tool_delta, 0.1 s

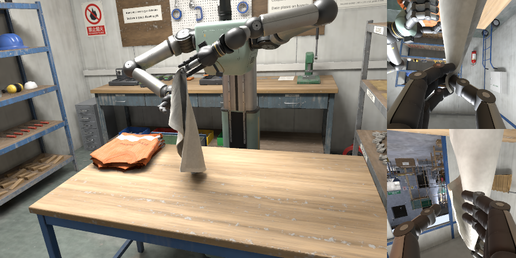R -125 351 1269, 5 13 -99, 100 0 5, 36, tips 0 -28 145, 23 26 147, 0 26 147, -23 26 147. L -50 170 1192, -85 46 26, -29 0 -96, 0, tips 0 4 142, 23 -3 144, 0 -13 147, -23 -1 144. Base. Camera 1449, -3 33 94, 100 8 0

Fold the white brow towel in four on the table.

R500500500500500500499t500499500i500500500m500501500r500500500 L500500500t500490495i500501500m500513495r500500500 B500500500
